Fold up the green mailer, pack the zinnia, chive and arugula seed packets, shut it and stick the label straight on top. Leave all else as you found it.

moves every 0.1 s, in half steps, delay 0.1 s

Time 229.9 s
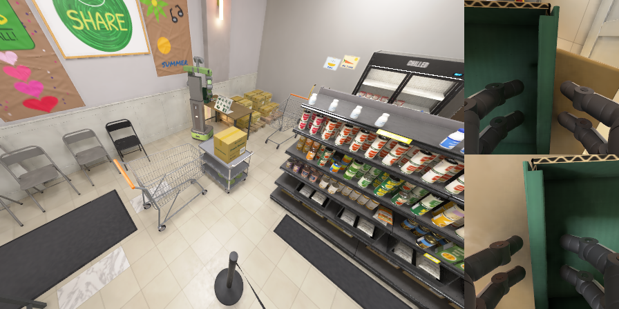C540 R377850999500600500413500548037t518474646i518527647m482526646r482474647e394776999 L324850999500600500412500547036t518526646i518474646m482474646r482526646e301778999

R502420500t500498500i500501500m500502500r500499500 L502424508
R510408506r500499500 L498434516
R520410511500502500500t500497500i500503500m500504500r500497500 L493450520500500500500
R534442507i500503500r500497500 L483470527
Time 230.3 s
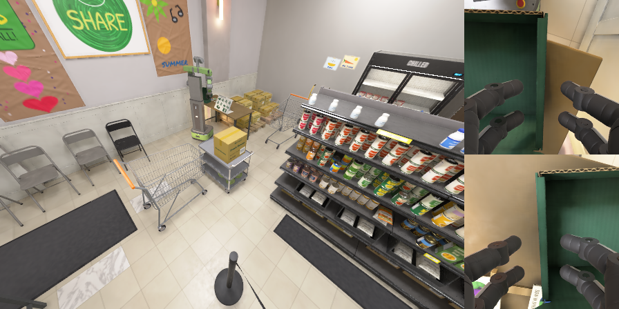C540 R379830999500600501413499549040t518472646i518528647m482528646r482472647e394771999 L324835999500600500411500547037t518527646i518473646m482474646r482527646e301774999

R548478497498504498500t500497500i500504500m500503500r500496500 L473486529
R567506478498504498500t500495500i500506500m500505500r500494500 L467500525
R585518467500504500500t500497500i500503500m500503500r500497500 L469506519
R595524463t500493500i500507500m500507500r500493500 L480506509
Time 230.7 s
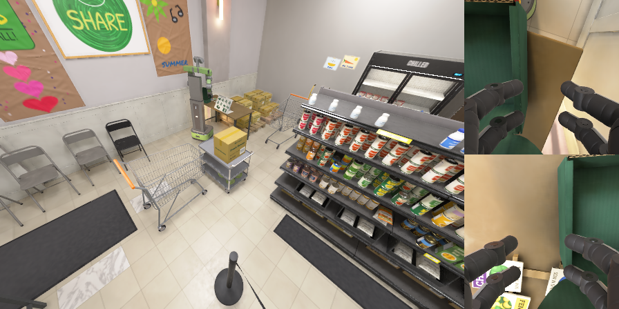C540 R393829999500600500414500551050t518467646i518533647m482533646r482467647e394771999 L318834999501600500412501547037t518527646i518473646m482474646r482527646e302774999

R593524467500504498500t500497500i500503500m500503500r500497500
R583524481t500492500i500508500m500508500r500492500 L500498498
R578526500500504498500t500497500i500503500m500503500r500497500
R577528524t500493500i500508500m500508500r500492500
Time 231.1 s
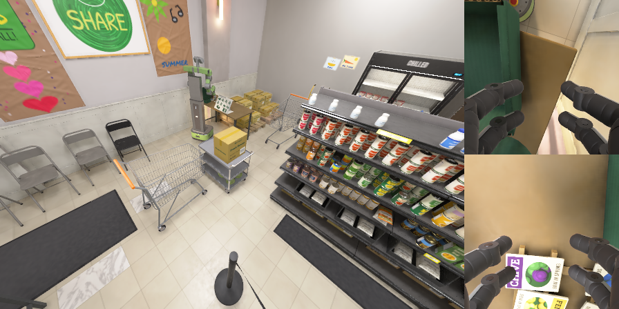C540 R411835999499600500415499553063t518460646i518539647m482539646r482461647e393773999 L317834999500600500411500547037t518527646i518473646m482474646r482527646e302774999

R579526542500504498500t500498500i500503500m500503500r500497500
R580524554t500493500i500508500m500508500r500492500
R576520560502502498500t500497500i500503500m500503500r500497500
R566512566502504498500t500493500i500507500m500507500r500493500
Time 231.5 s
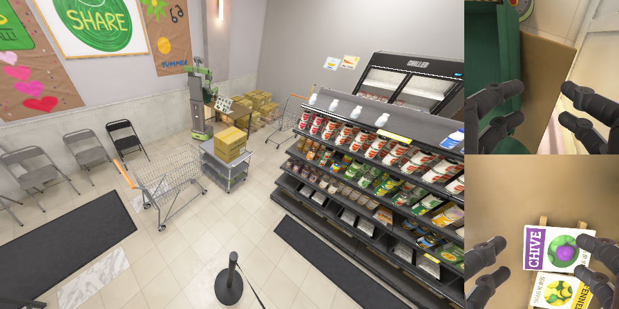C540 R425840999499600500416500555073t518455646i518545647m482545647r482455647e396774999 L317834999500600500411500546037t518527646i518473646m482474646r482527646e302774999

R558504568t500498500i500503500m500503500r500497500
R554500572502504498500t500493500i500507500m500507500r500493500
R550500575t500498500i500503500m500502500r500497500
R546498577500502498500t500493500i500507500m500507500r500493500
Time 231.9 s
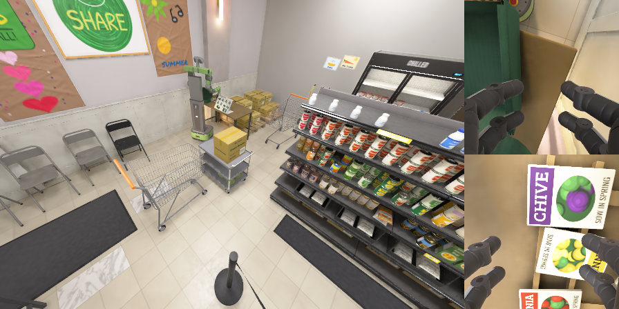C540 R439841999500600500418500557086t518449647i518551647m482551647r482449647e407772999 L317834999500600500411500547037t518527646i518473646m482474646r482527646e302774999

R546498575500504498500t500498500i500502500m500502500r500498500
R544498571t500493500i500507500m500507500r500493500
R542498567502502500500t500499500i500501500m500502500r500499500
R538498565502502500500t500494500i500506500m500507500r500494500
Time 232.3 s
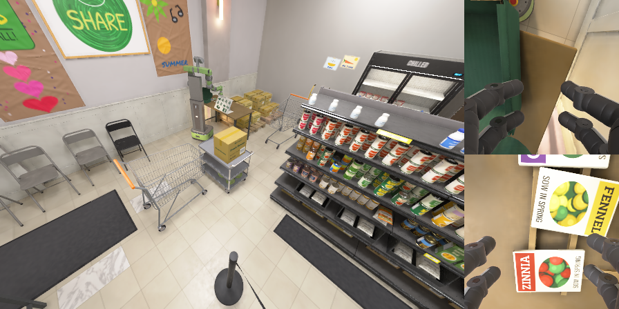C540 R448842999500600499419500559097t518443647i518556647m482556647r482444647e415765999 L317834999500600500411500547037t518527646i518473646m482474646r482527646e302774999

R534498557502504498500t500491500i500510500m500510500r500490500
R519496533t500488500i500513500m500512500r500487500
hold
R498498498
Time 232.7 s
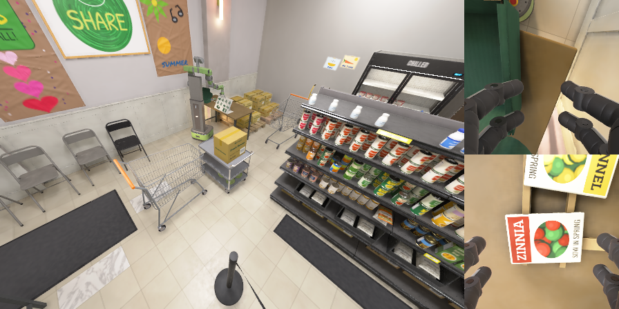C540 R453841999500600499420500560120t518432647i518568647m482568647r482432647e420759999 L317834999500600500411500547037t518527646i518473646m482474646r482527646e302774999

Rt500498500
Rt500499500
hold
Rt500501500
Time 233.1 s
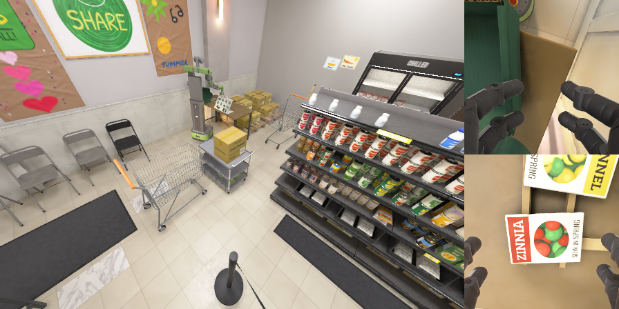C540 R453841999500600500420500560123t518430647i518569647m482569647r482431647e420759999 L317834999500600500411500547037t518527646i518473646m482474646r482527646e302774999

L500500500
L498500500
hold
hold
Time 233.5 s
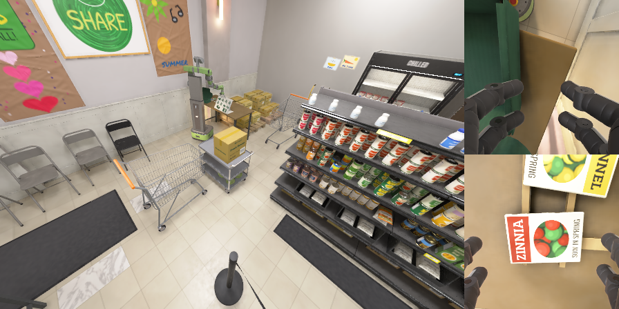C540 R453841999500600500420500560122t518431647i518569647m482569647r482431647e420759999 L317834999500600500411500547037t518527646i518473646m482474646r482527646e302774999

R498502498 L500500498
R498520498t500502501i500498501m500497501r500502501
R496540498500498500500t500506501i500492502m500491502r500508502
R494552500t500502500i500497500m500498500r500503500
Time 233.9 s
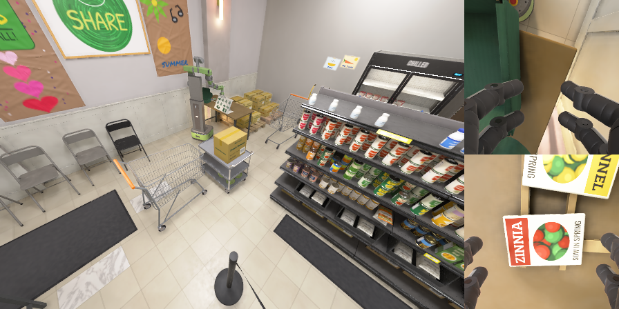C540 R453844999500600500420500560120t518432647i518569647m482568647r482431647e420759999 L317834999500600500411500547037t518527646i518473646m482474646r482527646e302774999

R494550500t500502501i500497501m500497501r500503501
R496530498t500498499i500503498m500503498r500497498
Rt501500500i500499500m500499500r500501500
R498498498t500504500i500493501m500493501r500507501
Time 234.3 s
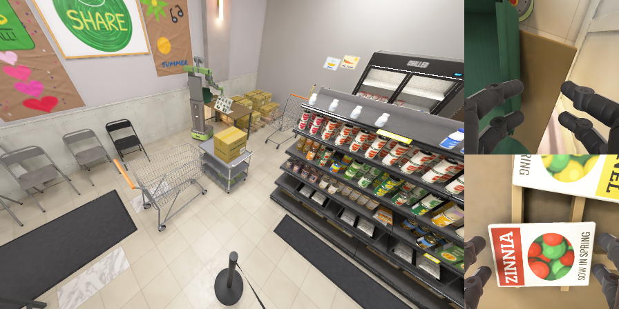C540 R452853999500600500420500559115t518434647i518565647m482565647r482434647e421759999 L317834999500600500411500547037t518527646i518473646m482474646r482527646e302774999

Rt500502499i500498499m500499499r500502499
Rt500507499i500494499m500495499r500506499
Rt500502500i500502499m500502499r500498499
Rt500505501i500495501m500494501r500505501
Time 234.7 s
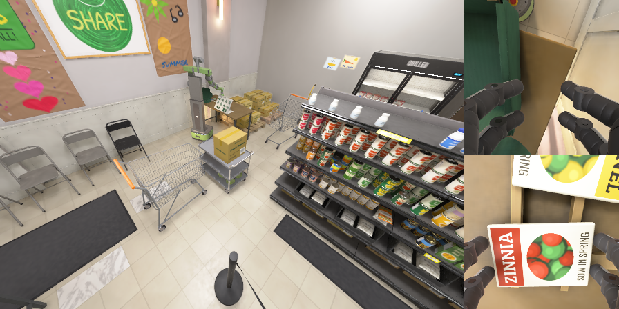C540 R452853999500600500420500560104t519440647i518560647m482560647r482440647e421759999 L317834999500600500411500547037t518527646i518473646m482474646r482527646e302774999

Rt500501500i500497500m500496500r500503500
Rt500503499i500497499
Rt500501500i500500499m500499500r500501500
Rt500505501i500494501m500494501r500507501
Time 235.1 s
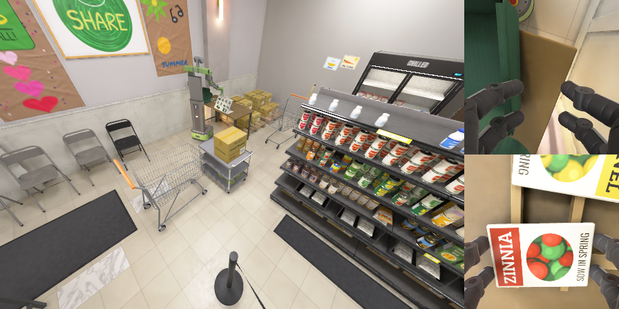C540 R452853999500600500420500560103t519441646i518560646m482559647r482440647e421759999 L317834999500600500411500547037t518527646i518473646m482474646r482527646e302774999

Rt500508502i500487503m500487502r500513502
Rt500509501i500486502m500486501r500514501
hold
R500488498i500488501m500487501
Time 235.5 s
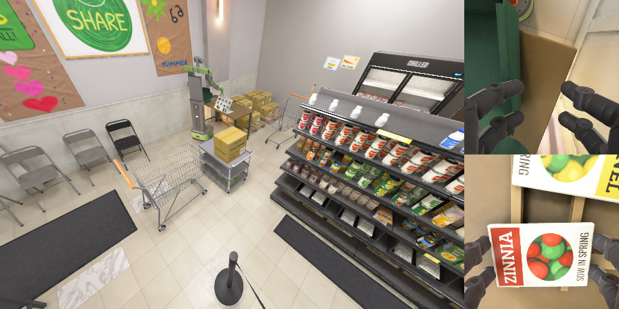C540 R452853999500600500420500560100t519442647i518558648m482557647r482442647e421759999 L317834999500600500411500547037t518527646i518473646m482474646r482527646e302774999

R500474498
R498454496
R498446496e491508482
R498462496
